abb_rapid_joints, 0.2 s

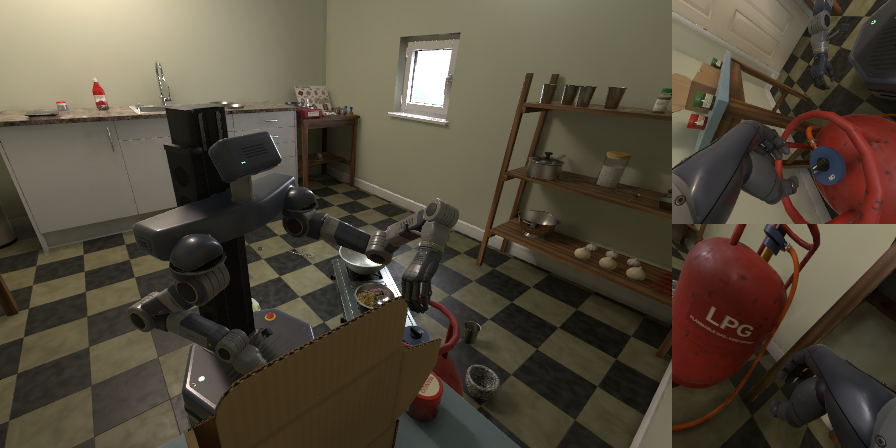R joints -8 -48 0 132 -4 -27 6, 320 -170 399, 34 3 -94, 94 9 34, 31, tips 15 24 124, 21 69 126, 4 70 126, -13 70 121, -28 72 109. L joints 12 82 -30 59 79 -108 -77, 569 61 703, 32 -10 -94, 39 92 4, 33, tips 15 -23 124, 21 -71 126, 4 -71 125, -13 -72 122, -28 -74 109. Torso joints 135. Base. Camera 691 -616 1241, -44 78 -44, 87 50 3
T_ROB_R: MoveAbsJ [-8.3,-47.7,0.4,131.5,-4.5,-27.0,5.7], vmax, fine, tool0;
T_ROB_R: g_MoveTo 30.6;
T_ROB_R: Set_thumb [14.8,23.8,124.3];
T_ROB_R: Set_index [20.9,69.2,125.6];
T_ROB_R: Set_middle [4.0,69.6,125.5];
T_ROB_R: Set_ring [-12.7,70.0,121.5];
T_ROB_R: Set_little [-27.7,71.9,109.0];
T_ROB_L: MoveAbsJ [11.6,82.4,-30.4,59.0,78.8,-108.0,-77.3], vmax, fine, tool0;
T_ROB_L: g_MoveTo 33.2;
T_ROB_L: Set_thumb [15.2,-22.8,124.4];
T_ROB_L: Set_index [21.0,-71.0,125.7];
T_ROB_L: Set_middle [3.6,-71.0,125.5];
T_ROB_L: Set_ring [-12.5,-72.2,121.7];
T_ROB_L: Set_little [-27.7,-74.3,109.0];
Set_torso [134.7];
Set_base [0.0,0.0,0.0];

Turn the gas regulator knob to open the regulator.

T_ROB_R: MoveAbsJ [-8.3,-47.6,0.4,131.6,-4.5,-27.1,5.7], vmax, fine, tool0;
T_ROB_R: g_MoveTo 30.1;
T_ROB_R: Set_thumb [15.1,24.3,123.8];
T_ROB_R: Set_index [20.8,68.7,125.7];
T_ROB_R: Set_middle [3.9,69.8,125.2];
T_ROB_R: Set_ring [-12.7,69.4,121.5];
T_ROB_R: Set_little [-27.6,71.4,109.0];
T_ROB_L: MoveAbsJ [12.0,83.0,-33.0,57.3,80.7,-107.5,-77.3], vmax, fine, tool0;
T_ROB_L: g_MoveTo 33.4;
T_ROB_L: Set_thumb [14.5,-22.2,124.3];
T_ROB_L: Set_index [21.1,-71.0,125.9];
T_ROB_L: Set_ring [-12.6,-72.1,121.7];
T_ROB_L: Set_little [-27.8,-74.1,109.0];
Set_base [0.0,-0.1,0.0];
